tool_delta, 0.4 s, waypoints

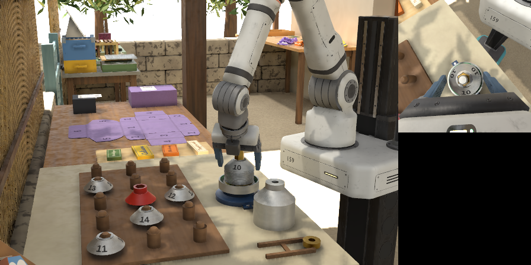R 102 424 1210, 14 87 47, 96 0 -29, 89. Camera 511, 0 27 96, 100 1 0

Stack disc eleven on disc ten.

R476477453509500485500
